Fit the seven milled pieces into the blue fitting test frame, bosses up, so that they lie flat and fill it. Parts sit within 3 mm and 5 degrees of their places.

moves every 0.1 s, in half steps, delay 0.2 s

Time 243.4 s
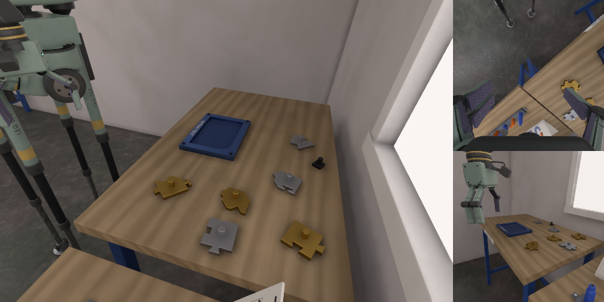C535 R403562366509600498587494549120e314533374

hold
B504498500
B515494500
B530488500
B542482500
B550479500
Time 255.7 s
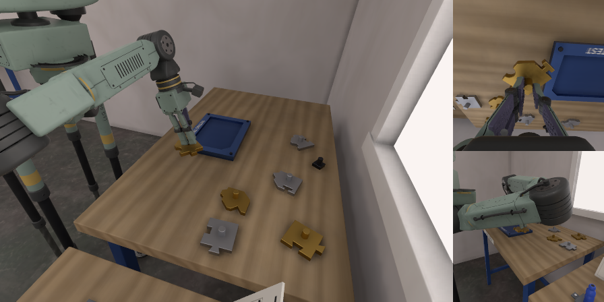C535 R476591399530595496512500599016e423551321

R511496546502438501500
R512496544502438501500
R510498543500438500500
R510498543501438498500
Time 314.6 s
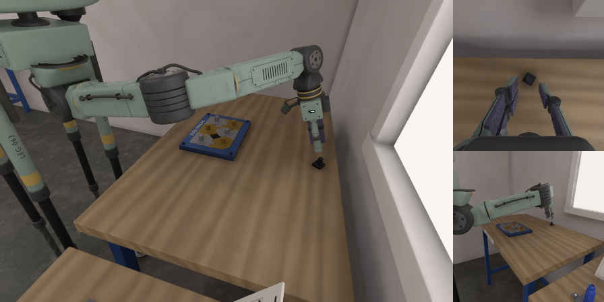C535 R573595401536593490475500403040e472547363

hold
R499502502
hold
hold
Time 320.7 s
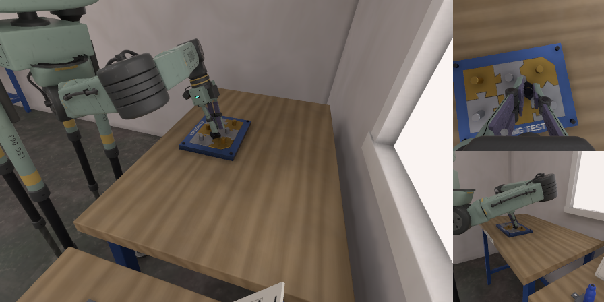C535 R493600430534592483455500411015e461538351

R500510500
R500508500
R500506500
hold
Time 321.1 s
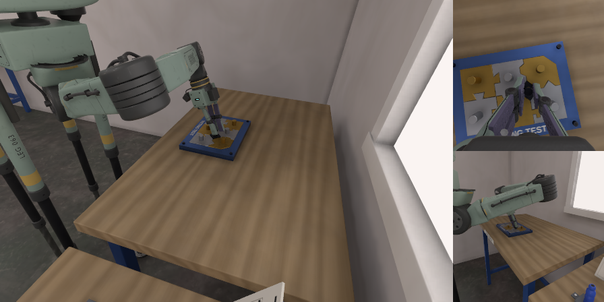C535 R494603430534592483455500411015e461539352

hold
R500502500500500500510
R500502500500500500509
hold
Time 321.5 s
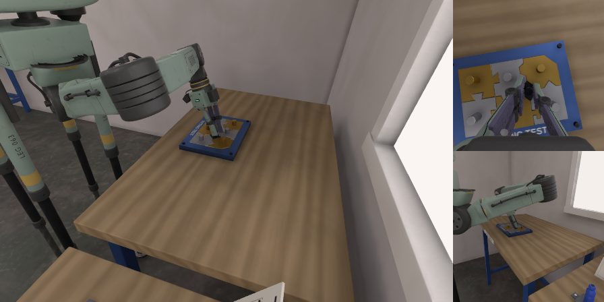C535 R494603430534592483455500411015e462539352

hold
hold
hold
hold
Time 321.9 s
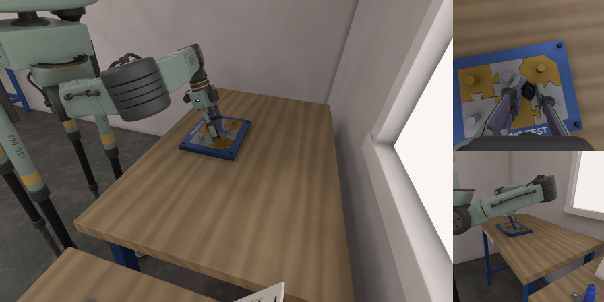C535 R494603430534592483455500411025e462539352

hold
hold
R500488500
R500474500
R500452500
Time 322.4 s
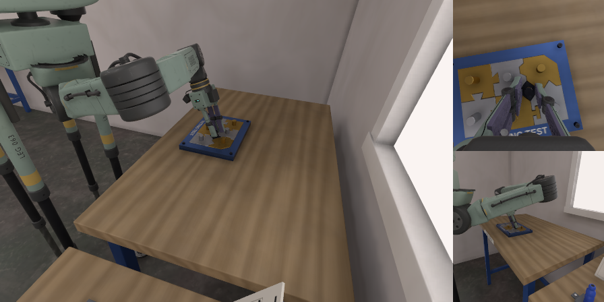C535 R493603430534592483455500411024e461539352

R498436499
R490424498e486474498
R483422495500500500536
R478424495
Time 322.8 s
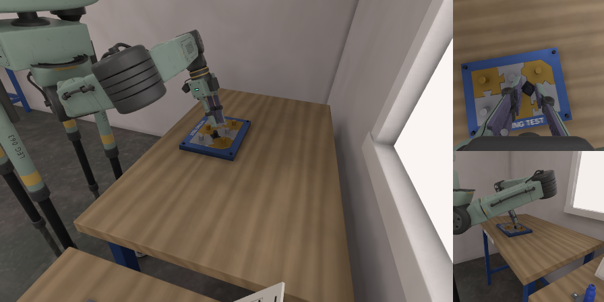C535 R493590430534592483455500411024e459534351

R478430495
R486446496
R496466498
R500484500
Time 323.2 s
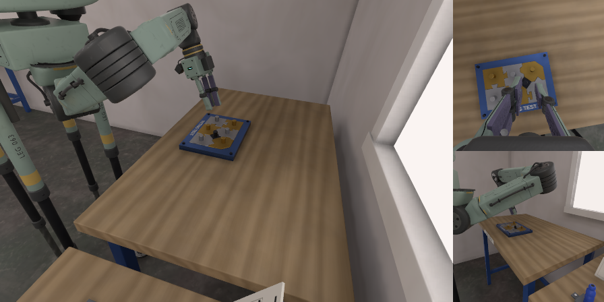C535 R489575429534592483455501411024e455528350

hold
hold
hold
hold
